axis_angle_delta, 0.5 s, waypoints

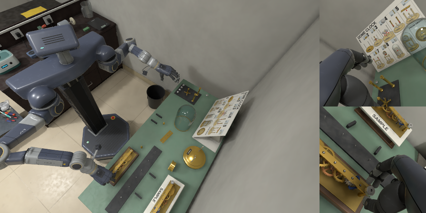R 504 -273 90, -1 0 -100, 98 18 -1, 24, tips 15 28 124, 23 66 125, 6 66 125, -10 41 64, -22 39 59. L 439 418 257, 35 20 -91, -89 -21 -39, 96, tips 15 12 123, 21 -106 124, 4 -106 125, -13 -107 122, -28 -104 102. Base. Camera 780 -259 1108, -27 46 -85, 81 59 7

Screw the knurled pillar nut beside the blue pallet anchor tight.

right position: 0.1 -0.2 0.1; rotation: 0.00 -0.01 1.00 33.9; gripper: 2.4; thumb: 0.0 0.0 0.0; index: 0.0 0.0 0.0; middle: 0.0 0.0 0.0; ring: 0.0 0.0 0.2; little: 0.0 0.0 0.0
left position: 0.0 0.0 0.0
base: 0.0 0.0 0.0
